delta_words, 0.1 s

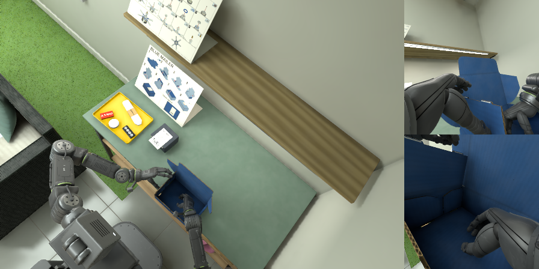R 63 1482 301, -46 86 20, 35 -2 94, 22, tips 12 22 105, 17 57 105, 3 57 105, -10 57 102, -23 59 92. L -22 1344 366, 80 52 -29, -59 67 -44, 81, tips 13 9 104, 18 -89 104, 3 -89 106, -10 -90 102, -24 -88 86. Base. Camera 1505, 11 90 42, 99 -12 0

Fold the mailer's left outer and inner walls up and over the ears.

R down 11 near 1 tipnear 1 tipleft 1t500500500i500500500m500500500r495515504l500500500 L right 27 down 20 near 11 tipnear 8 cw 4 tipleft 8t500498500i500500500r500500500l500500500 B500500500
